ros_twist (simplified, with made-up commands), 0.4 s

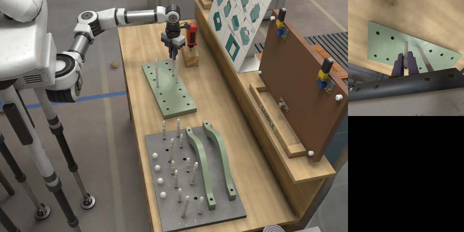R 719 298 152, 1 1 -100, 62 -78 0, 11. Camera 448 -966 1079, 15 68 -72, 98 -21 0

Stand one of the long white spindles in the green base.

twist: {linear: {x: 0.000, y: -0.001, z: -0.018}, angular: {x: 0.00, y: 0.00, z: 0.00}}
gripper: {position: 0.000}
